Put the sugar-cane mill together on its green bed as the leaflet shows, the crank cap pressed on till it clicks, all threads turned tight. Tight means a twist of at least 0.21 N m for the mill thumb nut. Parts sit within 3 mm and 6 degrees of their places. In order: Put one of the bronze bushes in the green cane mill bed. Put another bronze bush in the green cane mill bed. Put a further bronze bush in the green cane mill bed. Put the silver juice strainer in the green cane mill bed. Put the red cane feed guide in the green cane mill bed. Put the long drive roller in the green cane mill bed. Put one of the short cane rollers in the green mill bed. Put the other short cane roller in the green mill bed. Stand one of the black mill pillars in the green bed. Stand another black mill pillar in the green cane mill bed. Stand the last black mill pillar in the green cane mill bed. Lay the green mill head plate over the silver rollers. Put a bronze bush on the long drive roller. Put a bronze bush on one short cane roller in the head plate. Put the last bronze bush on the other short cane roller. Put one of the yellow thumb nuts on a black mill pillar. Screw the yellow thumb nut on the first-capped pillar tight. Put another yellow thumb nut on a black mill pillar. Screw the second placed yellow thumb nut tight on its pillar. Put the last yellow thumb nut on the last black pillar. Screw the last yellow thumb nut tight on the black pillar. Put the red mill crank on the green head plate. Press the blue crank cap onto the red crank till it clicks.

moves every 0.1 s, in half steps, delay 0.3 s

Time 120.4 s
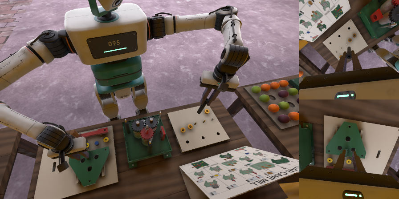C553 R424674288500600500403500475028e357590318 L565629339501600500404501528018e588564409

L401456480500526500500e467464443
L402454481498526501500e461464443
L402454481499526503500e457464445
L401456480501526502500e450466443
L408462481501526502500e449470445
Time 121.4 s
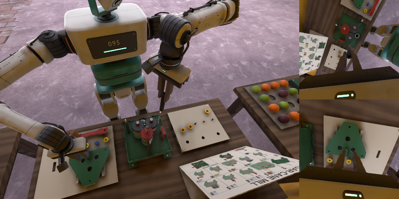C553 R424674288500600500403500475028e357590318 L516609329501600501428500569018e569548381

hold
L500500500500502500500
hold
hold
L504508505
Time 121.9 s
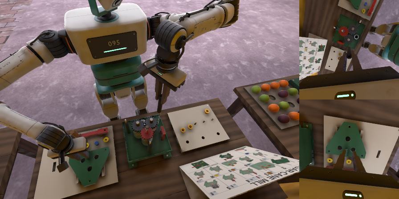C553 R424674288500600500403500475028e357590318 L515611329500600500430500571018e569549381

L509516508499498498500
L509520508
L506518504
L503518503
L503514501
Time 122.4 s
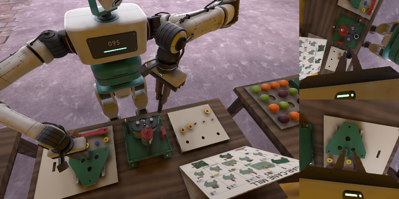C553 R424674288500600500403500475028e357590318 L516613330501600500430501571018e570550382

L500508500
hold
L500500500
hold
hold
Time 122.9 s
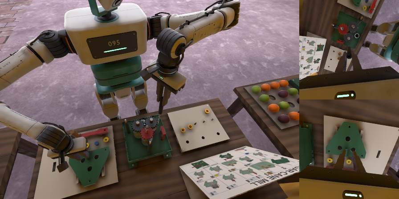C553 R424674288500600500403500475028e357590318 L517616330501600500429500571018e571552382

L500500500
L500510500
L500528500
L500550500
L500568500e506522494
L500580500e505528490
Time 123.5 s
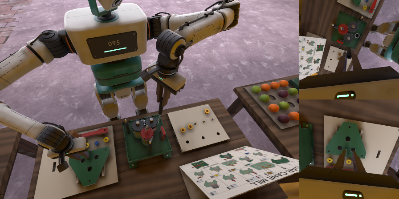C553 R424674288500600500403500475028e357590318 L517619330501600500429501571018e572553382

L500584500e505532488
L500582500
L500580500
L500568500
L500548500
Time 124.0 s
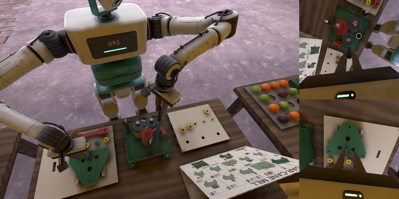C553 R424674288500600500403500475028e357590318 L517640330501600500429500571018e573561378

L500528500
L500512500
L500504500500500500513
hold
hold
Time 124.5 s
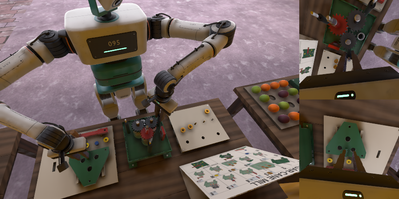C553 R424674288500600500403500475028e357590318 L517652330501600500429500571018e573567376

hold
hold
hold
R504494501 L500488500
R511484503 L500470500500498500500
R516488503 L500442500500496500500e497466509
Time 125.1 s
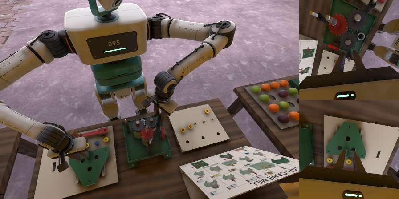C553 R424674288500600500403500475028e357590318 L517652330501600500429500571031e573567376

R512506505 L500416500500492500500
R508516504 L515412499500488500500
R503510501 L541430497500484500500
L566470497500484500510
L581520497502488499500
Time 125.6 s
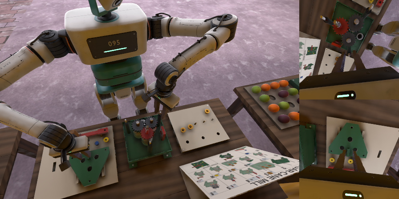C553 R427673289500600500403500475028e359590317 L517638330501600500426501568031e574559380

L589556494502488499500e530530534
L589564494500488500500e528532535
L585564498500490500500e526534534
R500500500 L583568496499490498500e522534529
L572578496499488498500e517538520
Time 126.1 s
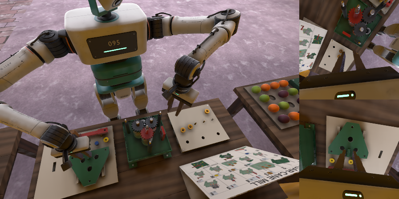C553 R427674289500600500403500475028e359590317 L537639329500600500418500557041e582564391

L554590497499488498500e511540509
L534600500499488498500e506540498
L515602499498490501500e498536486
L502590499498492501500e494532483
L498566501499494498500
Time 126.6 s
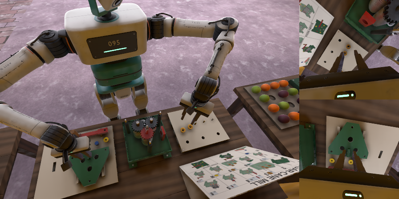C553 R427674289500600500403500475028e359590317 L556661329500600501412500548041e585575394

L499538498
L500516500
hold
hold
R502518499e504502499
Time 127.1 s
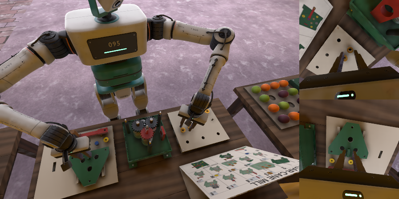C553 R427674289500600500403500475028e359590317 L557679329501600501410500543041e584581391

R504536501e511504494
R503542501e511510494
R500538500
R500522500
R500508500
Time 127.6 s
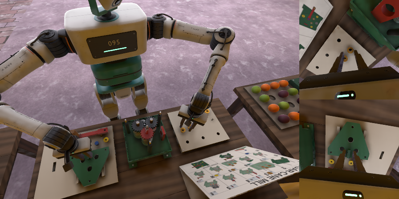C553 R428680289500600500403500475028e361592316 L557679329501600500410501544041e584580391

hold
R500500500500500500472
hold
hold
hold
hold
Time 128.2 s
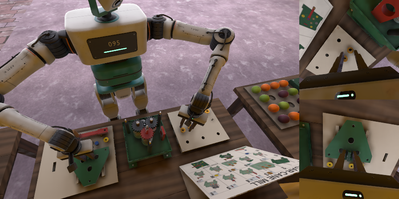C553 R428683289500600500403500475028e361593316 L557679329501600500410501544041e584580391

hold
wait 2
R500480500
R500456500
R503420495 L500500500
R501394497
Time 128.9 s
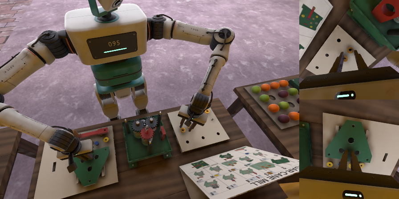C553 R427681289500600501403500475012e361593316 L557679329501600500410501544041e584580391

R501384497
R502386499
R509388503
R521392508
R543402516e531458484
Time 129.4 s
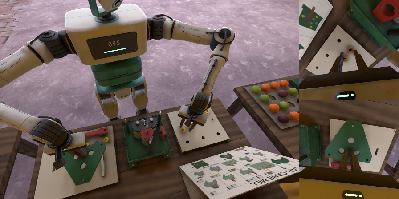C553 R428654289500600501403500475012e358584317 L557679328501600500410501544041e584580391

R564416523e545458477
R579432531
R589446534
R593454535
R596458536
